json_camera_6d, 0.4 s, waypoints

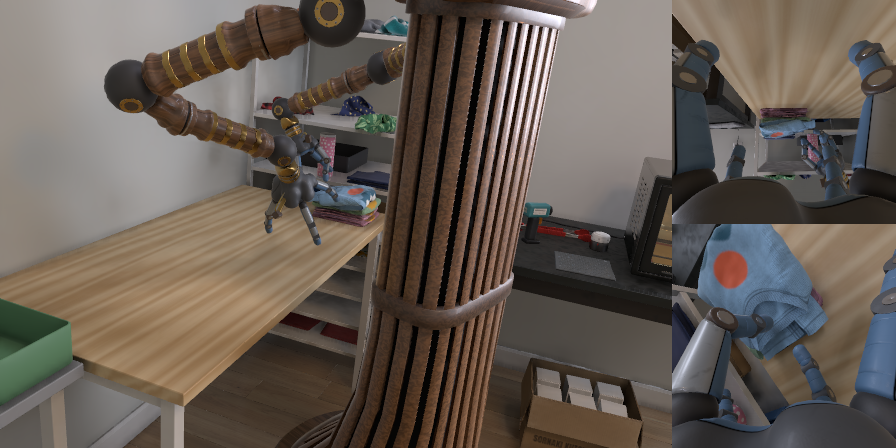R -69 -157 2121, 43 90 8, -83 35 44, 46, tips 0 -33 179, 144 0 160, 0 33 179, -146 0 157. L -99 -33 1740, 15 55 82, -90 42 -12, 195, tips 0 110 179, 110 0 179, 0 -110 179, -110 0 179. Base. Camera 1427, 9 -94 -32
{"right": {"position": [-0.069, -0.157, 2.121], "rotation": [-0.367, 0.259, -0.893, -0.825, 0.353, 0.441], "gripper": 0.046, "thumb": [0.000, -0.033, 0.179], "index": [0.144, 0.000, 0.160], "middle": [0.000, 0.033, 0.179], "ring": [-0.146, 0.000, 0.157]}, "left": {"position": [-0.099, -0.033, 1.740], "rotation": [0.411, 0.720, -0.559, -0.899, 0.421, -0.119], "gripper": 0.195, "thumb": [0.000, 0.110, 0.179], "index": [0.110, 0.000, 0.179], "middle": [0.000, -0.110, 0.179], "ring": [-0.110, 0.000, 0.179]}, "base": [0.000, 0.000, 0.000]}

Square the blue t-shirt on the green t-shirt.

{"right": {"position": [-0.075, -0.165, 2.119], "rotation": [-0.365, 0.259, -0.894, -0.860, 0.274, 0.431], "gripper": 0.055, "thumb": [0.000, -0.038, 0.179], "index": [0.147, 0.000, 0.157], "middle": [0.000, 0.036, 0.179], "ring": [-0.146, 0.000, 0.157]}, "left": {"position": [-0.099, -0.033, 1.740], "rotation": [0.411, 0.720, -0.559, -0.899, 0.420, -0.119], "gripper": 0.195, "thumb": [0.000, 0.111, 0.179], "index": [0.110, 0.000, 0.179], "middle": [0.000, -0.110, 0.179], "ring": [-0.110, 0.000, 0.179]}, "base": [0.000, 0.000, 0.000]}
